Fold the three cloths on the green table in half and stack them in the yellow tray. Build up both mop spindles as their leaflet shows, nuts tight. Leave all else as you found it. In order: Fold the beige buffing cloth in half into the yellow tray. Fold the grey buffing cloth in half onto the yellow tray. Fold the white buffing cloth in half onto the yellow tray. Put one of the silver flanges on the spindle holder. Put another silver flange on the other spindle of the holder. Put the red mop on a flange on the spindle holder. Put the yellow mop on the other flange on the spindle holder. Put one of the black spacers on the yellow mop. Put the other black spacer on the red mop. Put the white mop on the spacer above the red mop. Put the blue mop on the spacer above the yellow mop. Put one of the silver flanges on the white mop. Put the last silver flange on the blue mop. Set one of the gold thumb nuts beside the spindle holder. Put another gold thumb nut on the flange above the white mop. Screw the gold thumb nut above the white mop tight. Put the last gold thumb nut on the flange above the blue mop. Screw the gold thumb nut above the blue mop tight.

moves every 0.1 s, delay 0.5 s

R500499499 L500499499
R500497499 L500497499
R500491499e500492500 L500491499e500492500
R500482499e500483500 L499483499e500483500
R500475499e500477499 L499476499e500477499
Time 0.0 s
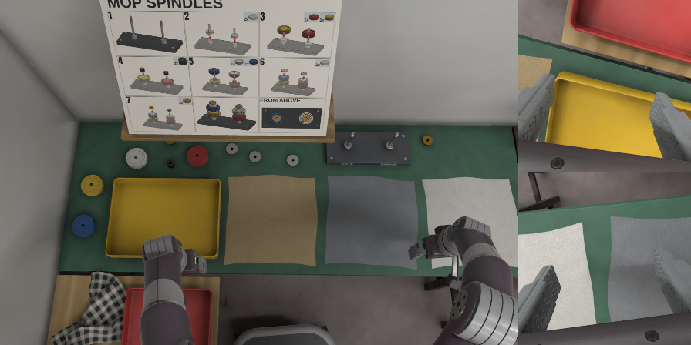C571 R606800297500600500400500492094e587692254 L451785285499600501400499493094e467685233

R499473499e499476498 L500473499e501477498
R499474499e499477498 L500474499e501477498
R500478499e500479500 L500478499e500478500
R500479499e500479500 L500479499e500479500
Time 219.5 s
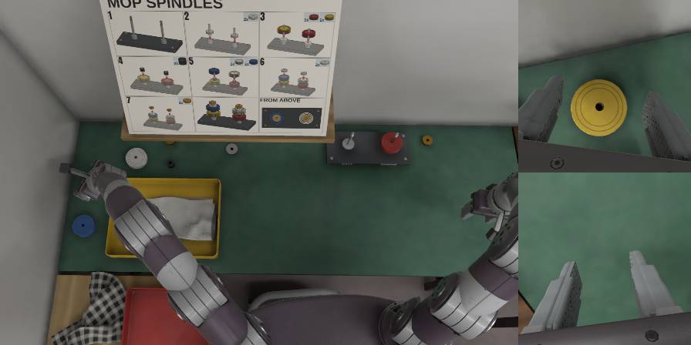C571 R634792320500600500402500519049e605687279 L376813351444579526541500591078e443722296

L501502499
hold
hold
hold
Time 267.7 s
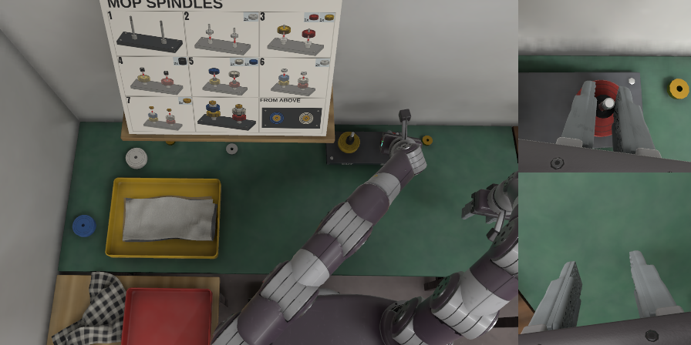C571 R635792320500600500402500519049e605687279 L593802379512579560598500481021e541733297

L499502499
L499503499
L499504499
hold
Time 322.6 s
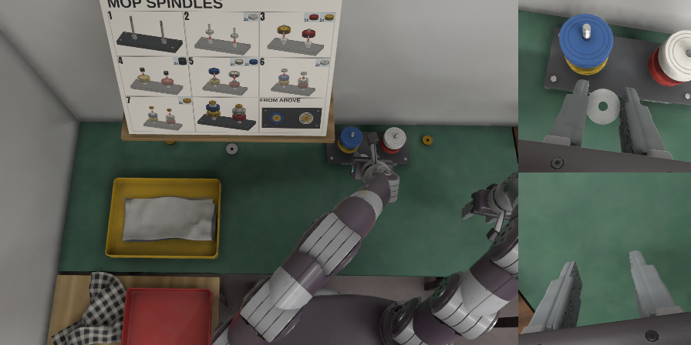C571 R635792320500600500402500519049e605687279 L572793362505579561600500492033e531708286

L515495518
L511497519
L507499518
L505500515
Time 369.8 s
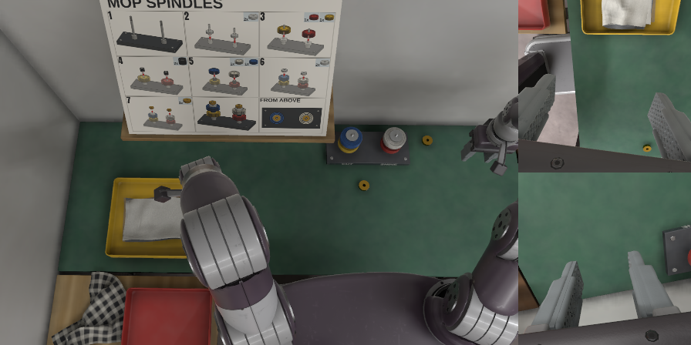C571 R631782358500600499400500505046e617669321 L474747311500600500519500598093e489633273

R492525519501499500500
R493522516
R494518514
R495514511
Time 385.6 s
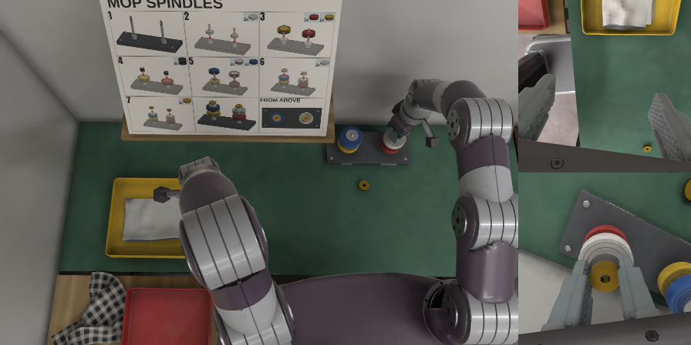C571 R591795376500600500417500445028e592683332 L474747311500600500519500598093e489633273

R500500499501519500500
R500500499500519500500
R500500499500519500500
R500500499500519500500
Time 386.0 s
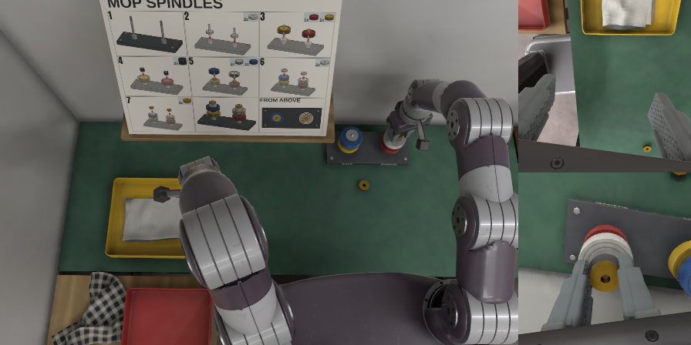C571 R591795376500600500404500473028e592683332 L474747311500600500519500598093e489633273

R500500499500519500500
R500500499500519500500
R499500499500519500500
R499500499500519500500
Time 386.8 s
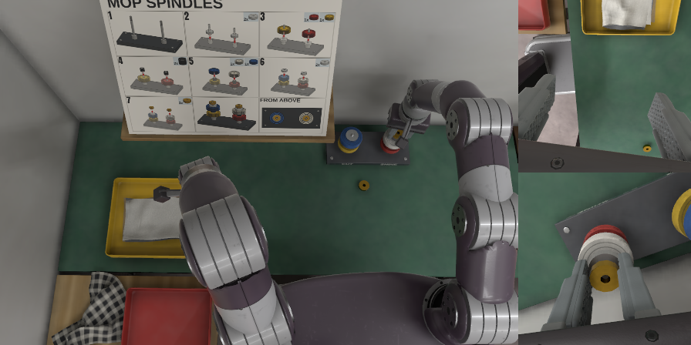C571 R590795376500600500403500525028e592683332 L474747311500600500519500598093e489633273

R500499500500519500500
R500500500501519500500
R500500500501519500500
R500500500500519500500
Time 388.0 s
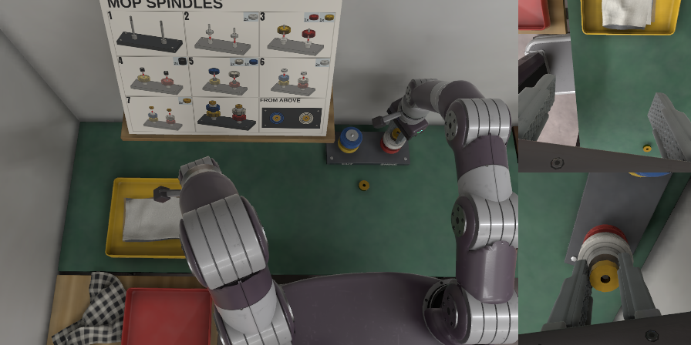C571 R589795376500600500453500588028e591684332 L474747311500600500519500598093e489633273

hold
hold
R501498500500496500500
R503498501500489500500
R503499501500478500500
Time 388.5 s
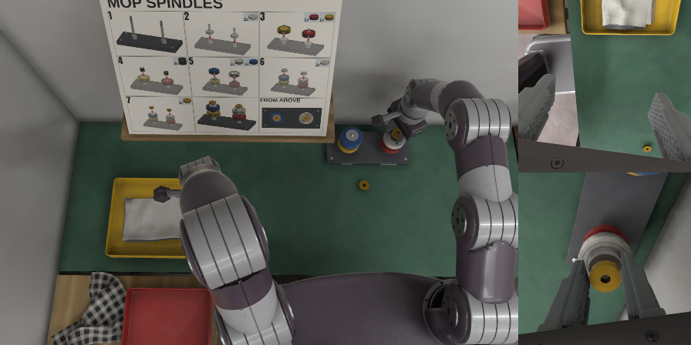C571 R589795376500600500454500589039e591684332 L474747311500600500519500598093e489633273

R502499500500465500500
R501499499500455500500
R500499499500451500500
R500499499500451500500
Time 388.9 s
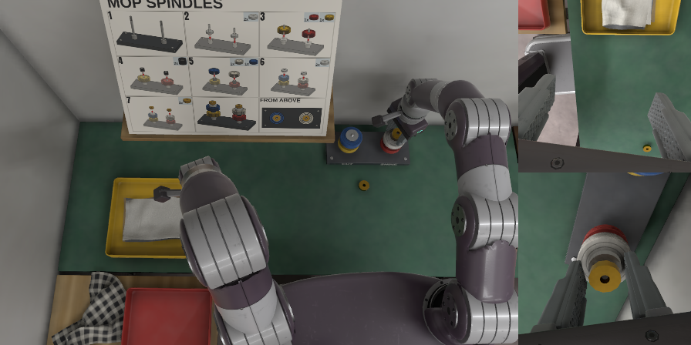C571 R590795377500600500448500586039e592684332 L474747311500600500519500598093e489633273

R500499499500451500500
R500499499500451500500
R500499499500451500500
R500499499500452500500
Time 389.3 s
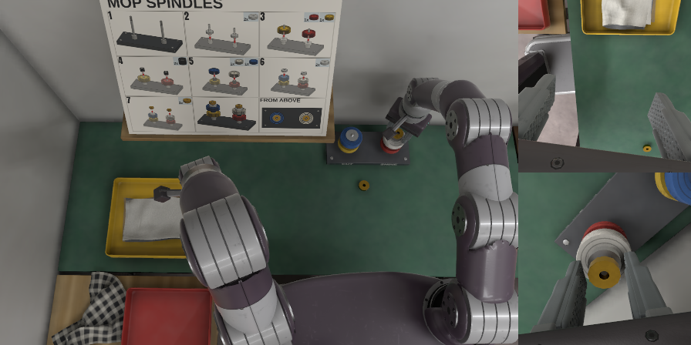C571 R590795377500600500409500542039e592684332 L474747311500600500519500598093e489633273

R501499499500452500500
R501499499500451500500
R500499499499451500500
R500499499499451500500
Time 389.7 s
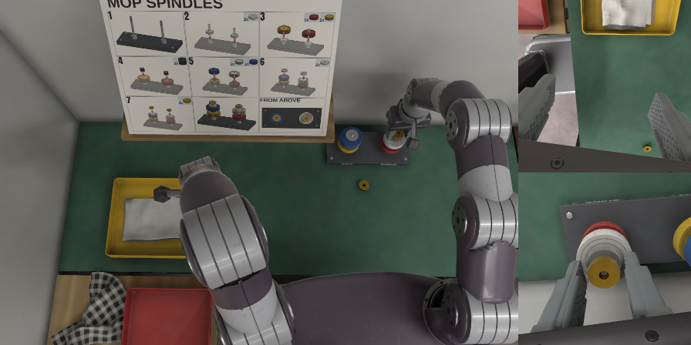C571 R590795377500600500402500481039e592684332 L474747311500600500519500598093e489633273

R500499499500451500500
R500500499500460500500
R500499499500479500500
hold
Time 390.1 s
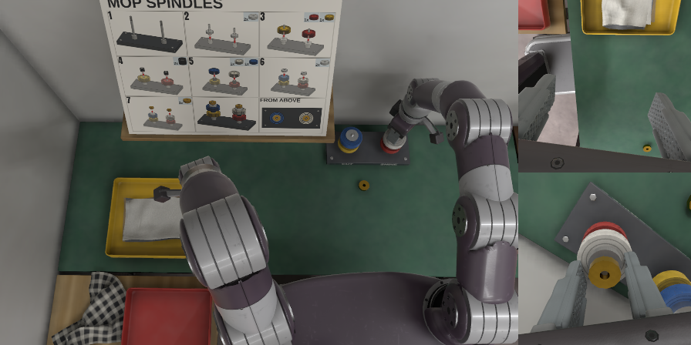C571 R590795377500600500437500422039e592684332 L474747311500600500519500598093e489633273

hold
R500500499500500500461
hold
hold
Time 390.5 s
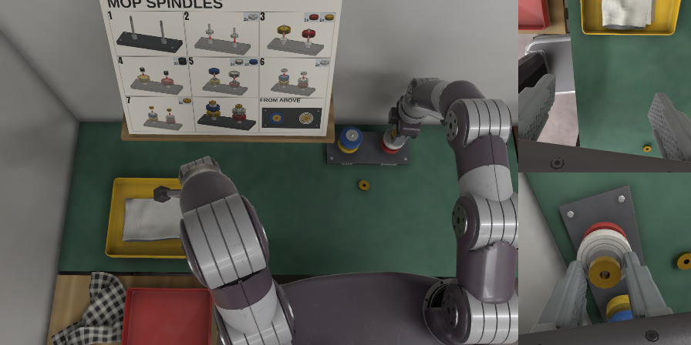C571 R590795377500600500495500400039e592684332 L474747311500600500519500598093e489633273

hold
hold
hold
R500499499501518500500
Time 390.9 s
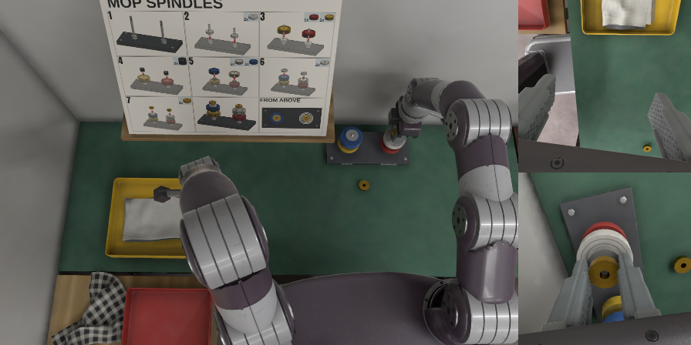C571 R590795377500600500495500400028e592684332 L474747311500600500519500598093e489633273

R500499499501536500500
R500499499500545500500
R500499499500545500500
R500499499501545500500
R500499499501545500500
R500499499501545500500
R500500499500545500500
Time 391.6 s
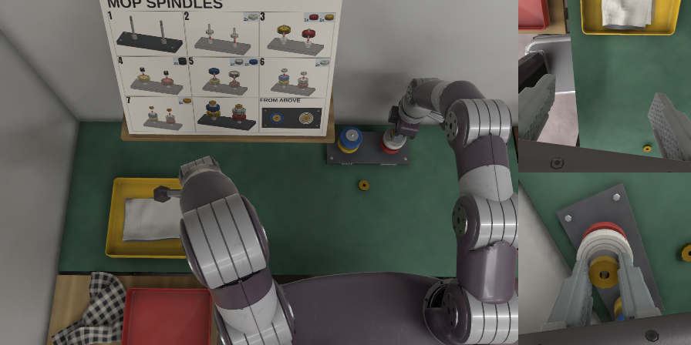C571 R590795377500600500471500404028e592684332 L474747311500600500519500598093e489633273

R500500499500545500500
R500500499500545500500
R500500499500545499500
R500500499500545499500
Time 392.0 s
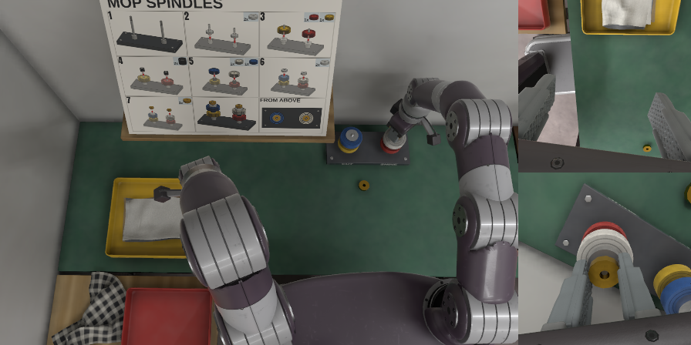C571 R590795377500600500414500449028e592684332 L474747311500600500519500598093e489633273

R500500499501545500500
R500500499501545500500
R500500499500546500500
R500500499500542500500
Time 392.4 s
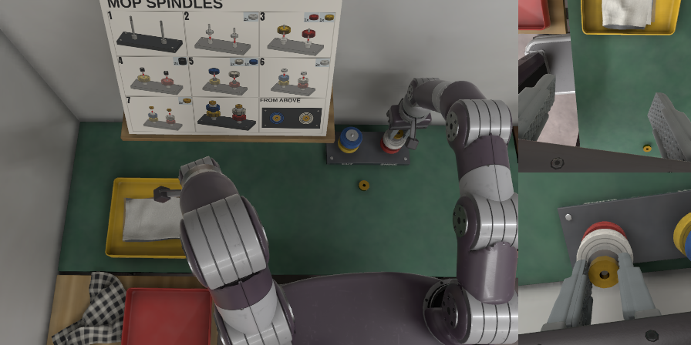C571 R590795377500600500401500512028e592684332 L474747311500600500519500598093e489633273

R500500499500527500500
hold
hold
hold
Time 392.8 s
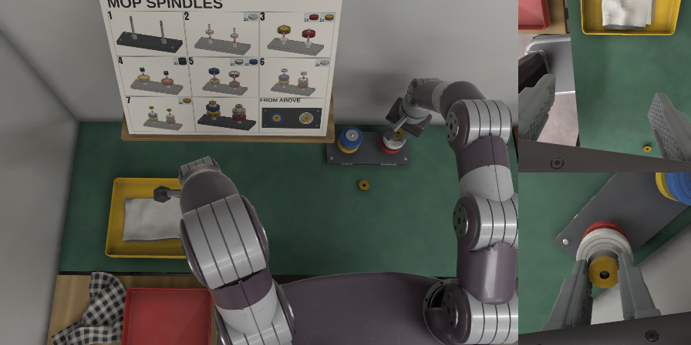C571 R590795377500600500428500570028e592684332 L474747311500600500519500598093e489633273

R500499499500500500511
hold
R500499500
hold
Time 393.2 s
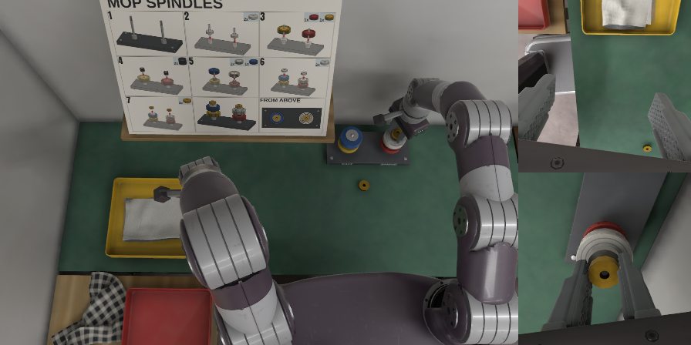C571 R590795377500600500454500589028e592685332 L474747311500600500519500598093e489633273

R500499499500488500500
R500499499500469500500
R500499499500454500500
R500499499500449500500
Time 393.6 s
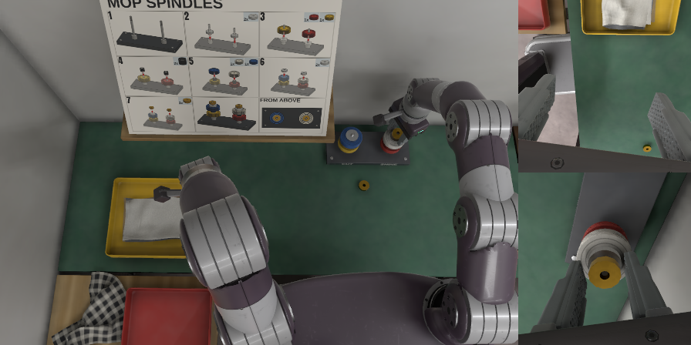C571 R590795377500600500455500589039e592685331 L474747311500600500519500598093e489633273

R500499499500449500500
R500499499500449500500
R500499499500448500500
R500499499500448500500
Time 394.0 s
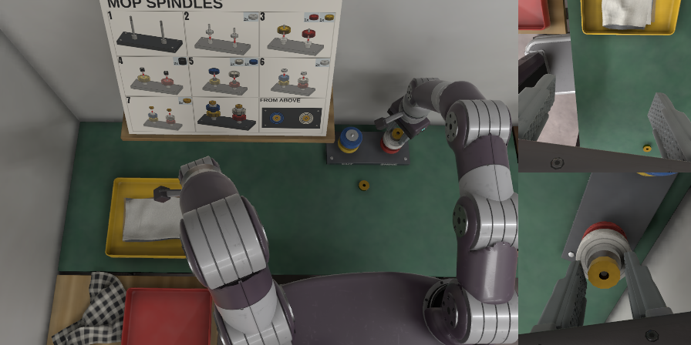C571 R590795377500600500431500572039e592685332 L474747311500600500519500598093e489633273

R500499499500448500500
R501499499500448500500
R501500499499449500500
R500500499499449500500
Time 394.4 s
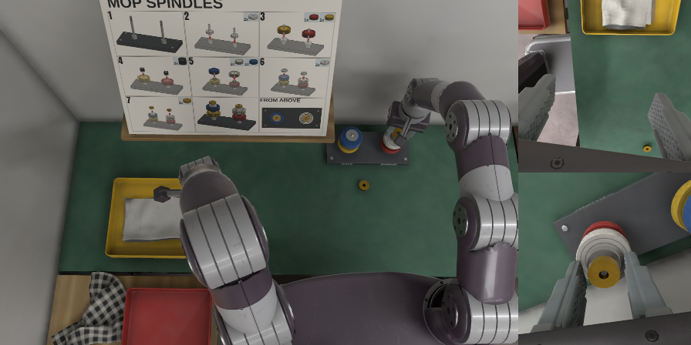C571 R590795377500600500401500516039e592685331 L474747311500600500519500598093e489633273

R500499499500448500500
R500498499500448500500
R500499499500460500500
R500499499500480500500
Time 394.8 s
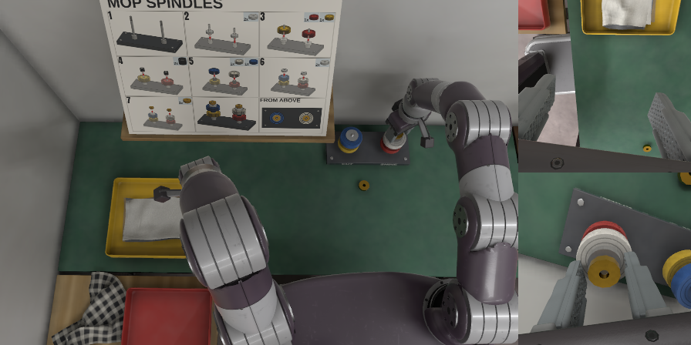C571 R590795377500600500423500436039e592685331 L474747311500600500519500598093e489633273

hold
hold
R500499499500500500461
hold
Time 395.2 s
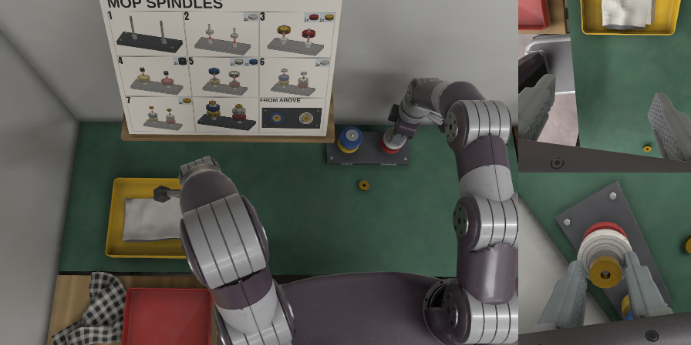C571 R590795377500600500478500403039e592685331 L474747311500600500519500598093e489633273

hold
hold
hold
hold
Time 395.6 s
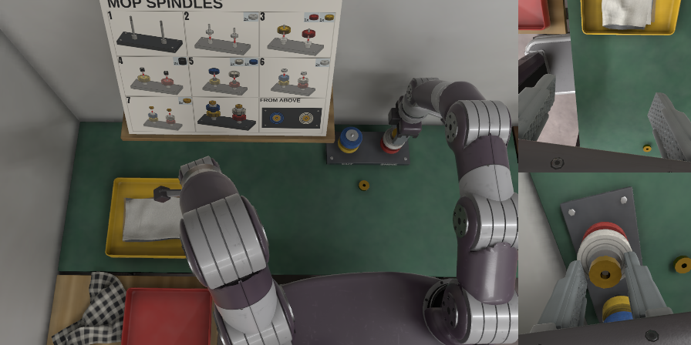C571 R590795377500600500495500400039e592685331 L474747311500600500519500598093e489633273

R500499499501518500500
R500500499501536500500
R500500499501545500500
R500500499501545500500
R500500499500545500500
R500500499500545500500e500499503 Le500500500
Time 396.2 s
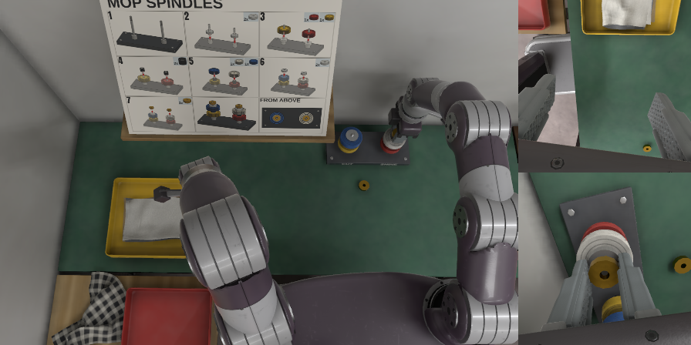C571 R590795377500600500493500400028e592685331 L474747311500600500519500598093e489633273

R500500499501545500500
R500500499501545500500
R500500499500545500500
R500499499500545500500
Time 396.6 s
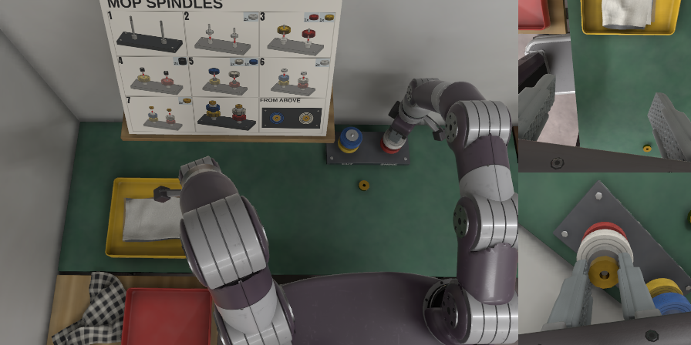C571 R590795377500600500429500429028e592685331 L474747311500600500519500598093e489633273

R500499499500545500500
R500500499500545500500
R500500499501545499500
R500500499500545499500
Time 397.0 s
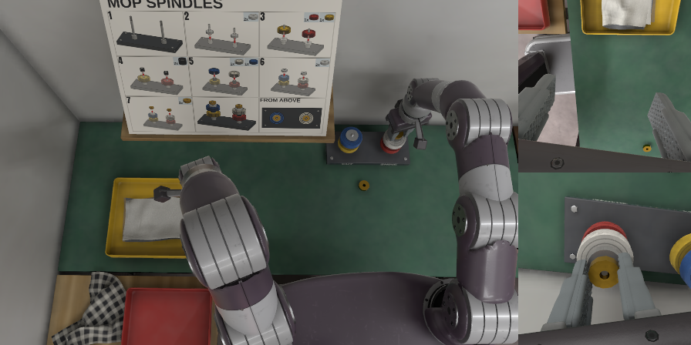C571 R590795377500600500402500479028e592684332 L474747311500600500519500598093e489633273

R500499499500545500500
R500499499500542500500
R500499499500527500500
R500499499500511500500
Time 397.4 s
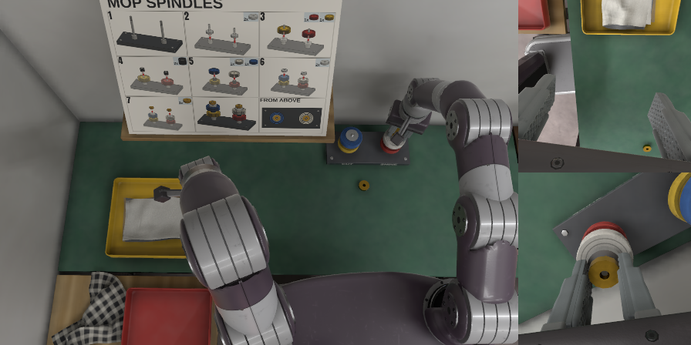C571 R590795377500600500413500550028e592684332 L474747311500600500519500598093e489633273

hold
hold
R500499499500500500511
hold
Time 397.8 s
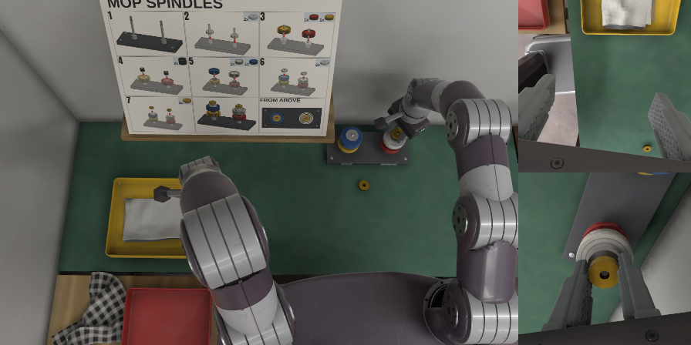C571 R590795377500600500450500587028e592684332 L474747311500600500519500598093e489633273

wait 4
R500499499500496500500
R500499499500479500500
R500500499500461500500
R500499499500451500500
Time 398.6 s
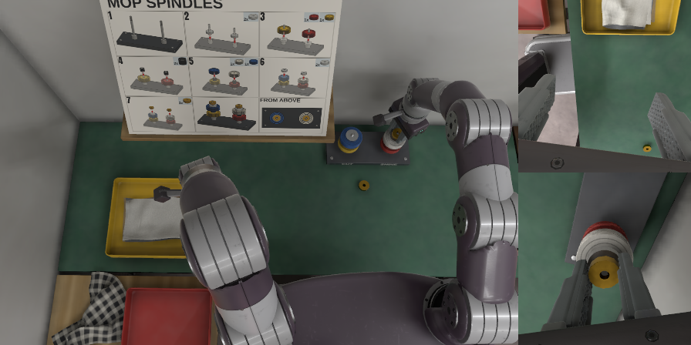C571 R590795377500600500454500589028e592684332 L474747311500600500519500598093e489633273

R500499499500449500500
R500499499500448500500
R500500499500448500500
R500499499500448500500
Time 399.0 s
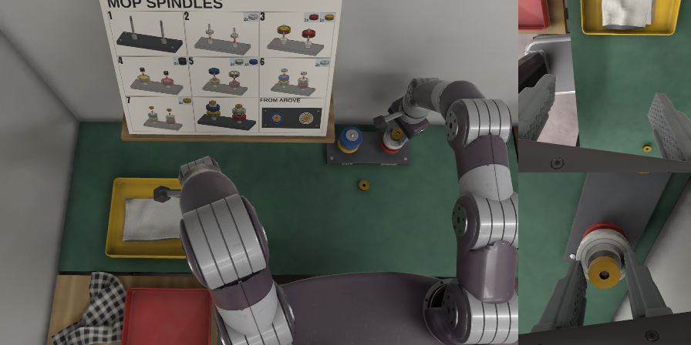C571 R590795377500600500438500578039e592684332 L474747311500600500519500598093e489633273

R500499499500448500500
R500499499499448500500
R501499500499448500500
R501499500500449500500
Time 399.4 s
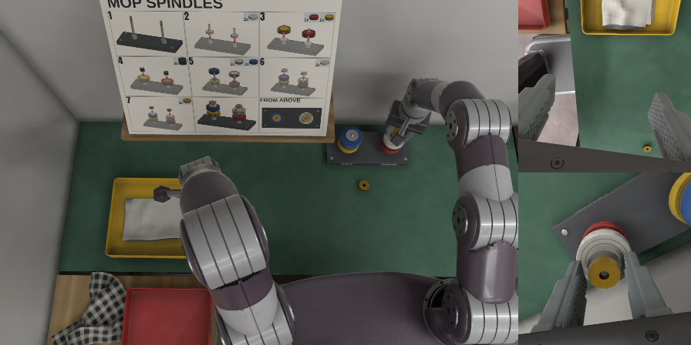C571 R590795377500600500403500525039e592684332 L474747311500600500519500598093e489633273

R500499499500449500500
R500499498500449500500
R500499499500451500500
R500499499500469500500
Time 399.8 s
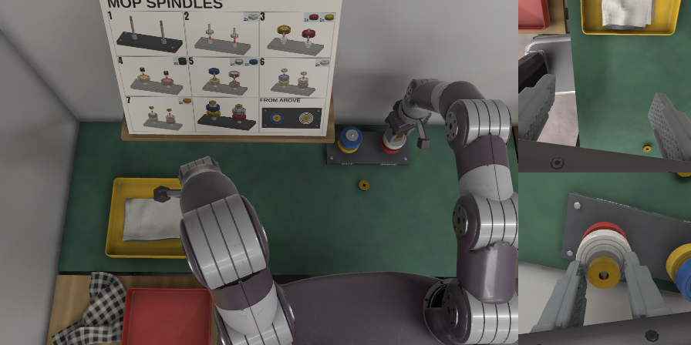C571 R590796377500600500412500452039e592685332 L474747311500600500519500598093e489633273

R500499499500488500500
hold
R500499499500500500461
hold
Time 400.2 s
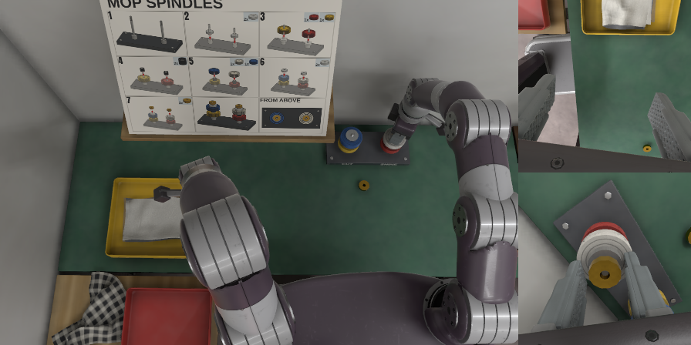C571 R590795377500600500468500405039e592685332 L474747311500600500519500598093e489633273

hold
hold
hold
hold
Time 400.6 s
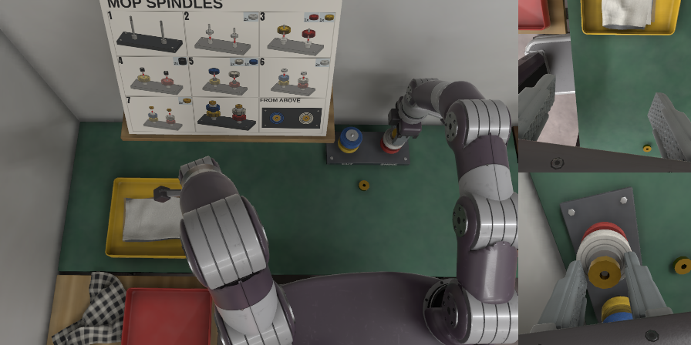C571 R590796377500600500496500400039e592685332 L474747311500600500519500598093e489633273

R500499499500519500500
R500499499501537500500
R500499499501545500500
R500499499500545500500
R500499499500545500500
R500499499501545500500
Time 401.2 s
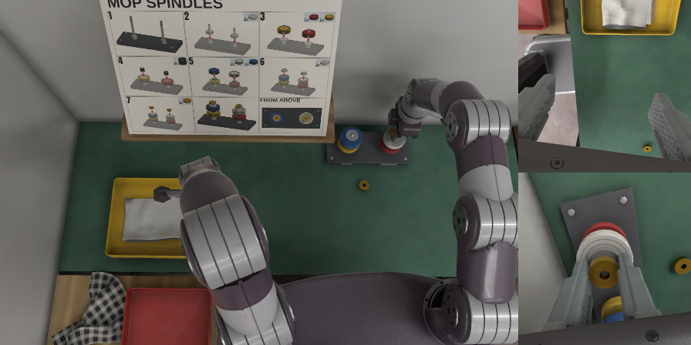C571 R590796377500600500493500400028e592685332 L474747311500600500519500598093e489633273

R500499499501545500500
R500499499500545500500
R500499499500545500500
R500499499501545500500
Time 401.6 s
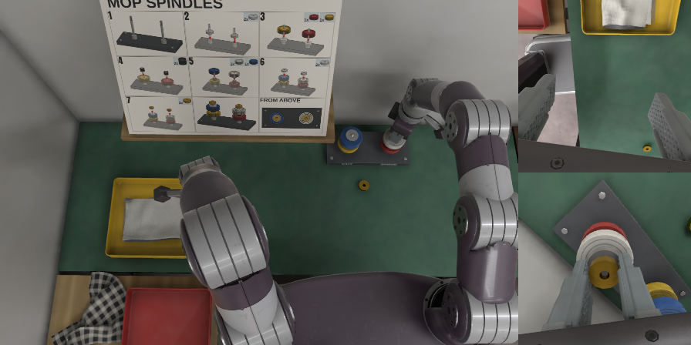C571 R590796377500600500435500424028e592685332 L474747311500600500519500598093e489633273

R500499499500545500500
R500499499500545499500
R500499499500545499500
R500499499500545500500
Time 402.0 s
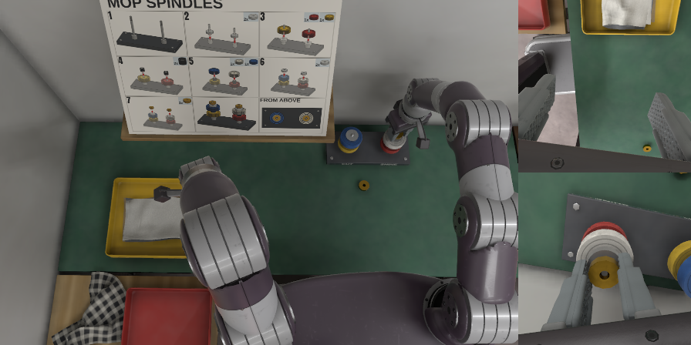C571 R590796377500600500404500471028e592685332 L474747311500600500519500598093e489633273

R500499499501545500500
R500499499501542500500
R500499499500527500500
R500499499500511500500
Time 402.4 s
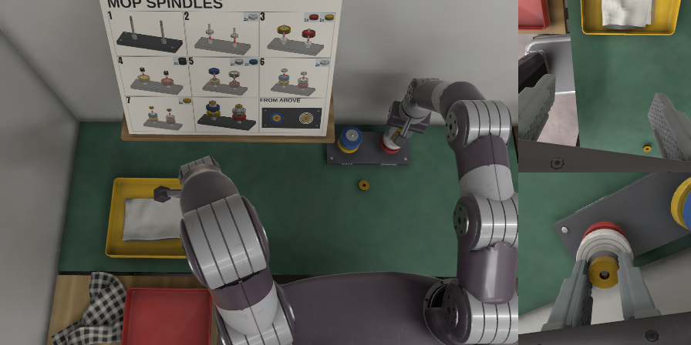C571 R590796377500600500410500543028e592685331 L474747311500600500519500598093e489633273

hold
hold
R500499499500500500511
hold
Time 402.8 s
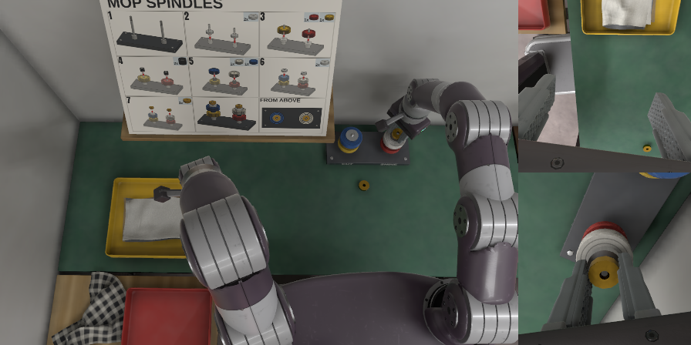C571 R590796377500600500450500587028e592685331 L474747311500600500519500598093e489633273

hold
hold
R500499499500496500500
R500499499500479500500
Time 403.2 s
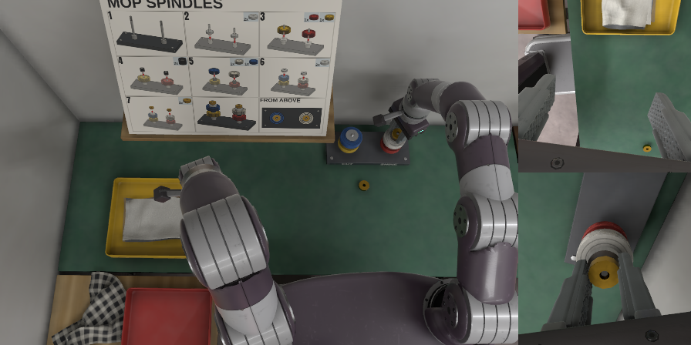C571 R590796377500600500454500589028e592685331 L474747311500600500519500598093e489633273

R500499499500460500500
R500499499500451500500
R500499499500449500500
R500499499500448500500
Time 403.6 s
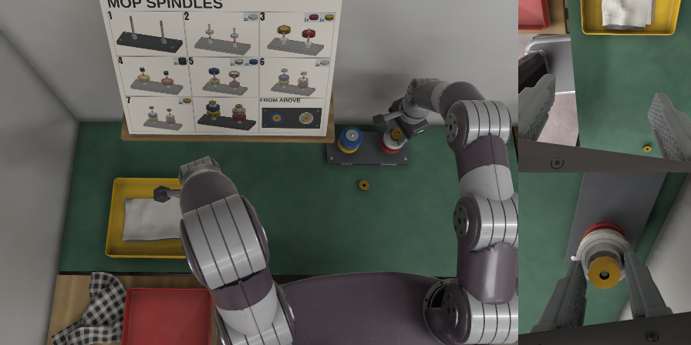C571 R590796377500600500454500589039e592685331 L474747311500600500519500598093e489633273

R500499499500448500500
R500499499500449500500
R500499499500449500500
R500499499499449500500e500499504 Le500500500
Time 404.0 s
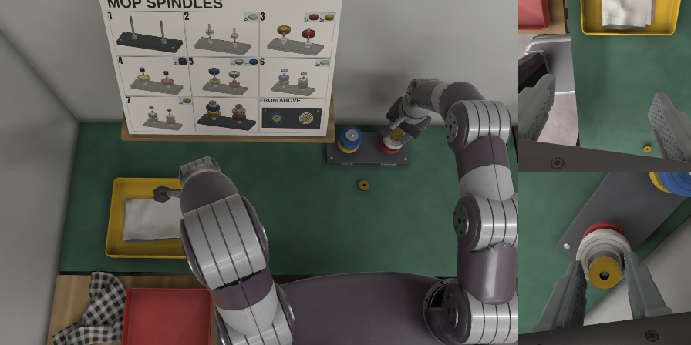C571 R590796377500600500414500551039e592685331 L474747311500600500519500598093e489633273

R500499499499448500500
R500500499500448500500
R501499499500448500500
R501499499500448500500
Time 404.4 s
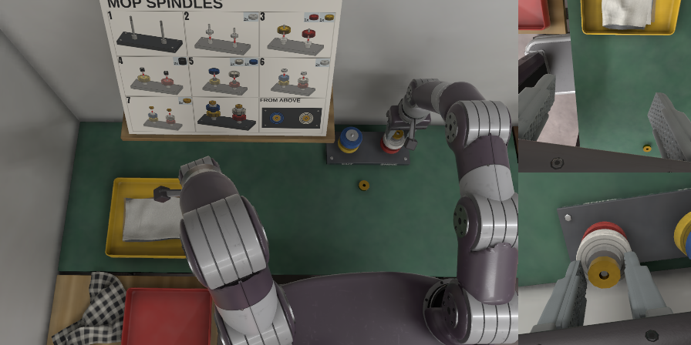C571 R590795377500600500402500479039e592685331 L474747311500600500519500598093e489633273

R500499500500452500500
R500499499500469500500
R500499499
hold
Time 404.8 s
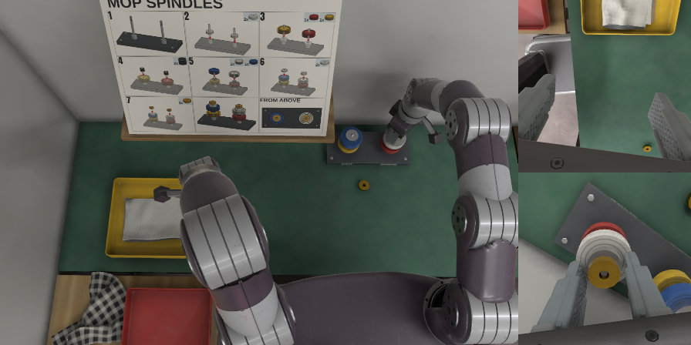C571 R590796377500600500436500423039e592684332 L474747311500600500519500598093e489634273

R500499499500500500461
hold
hold
hold
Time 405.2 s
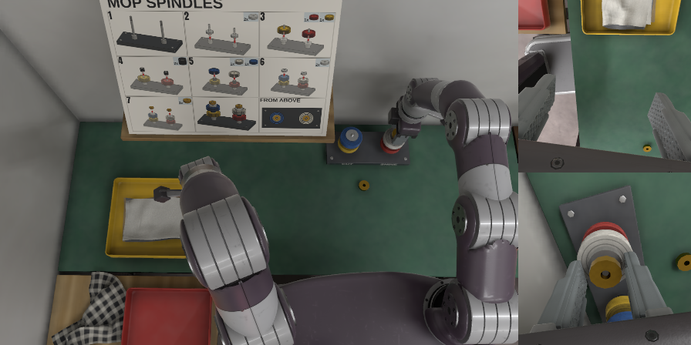C571 R590796377500600500495500400039e592684332 L474747311500600500519500598093e489634273

hold
hold
R500499499501518500500
R500499499501537500500
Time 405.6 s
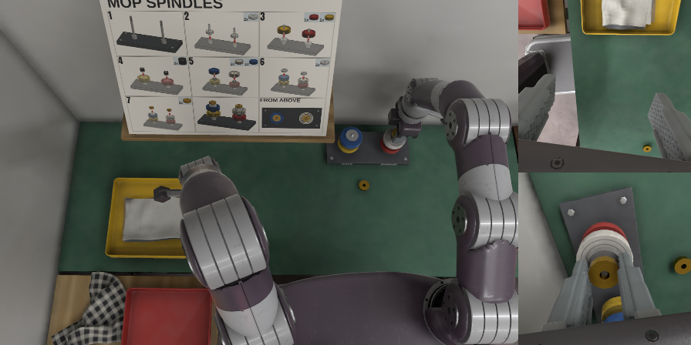C571 R590796377500600500496500400028e592684332 L474747311500600500519500598093e489634273

R500499499501545500500
R500499499501545500500
R500499499501545500500
R500499499501545500500
R500499499500545500500
R500499499500545500500
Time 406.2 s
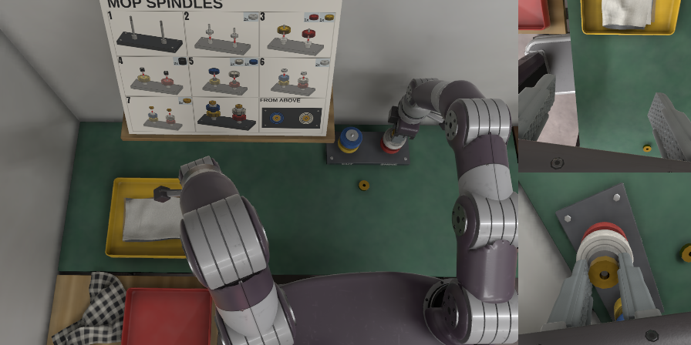C571 R590796377500600500463500407028e592684332 L474747311500600500519500598093e489634273

R500499499500545500500
R500499499500545500500
R500499499501545499500
R500499499500545499500
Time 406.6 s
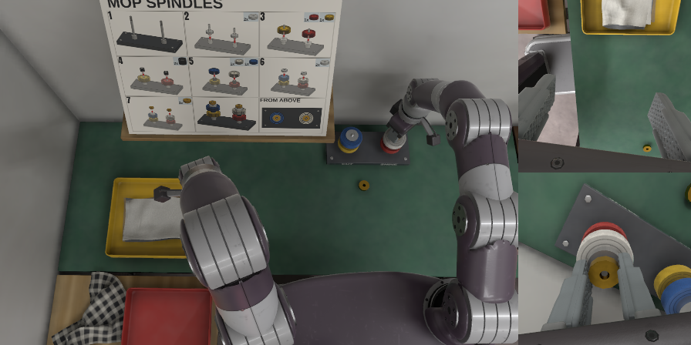C571 R590796377500600500414500449028e592684332 L474747311500600500519500598093e489633273

R500499499500545500500
R500499499500545500500
R500499499501546500500
R500499499501543500500
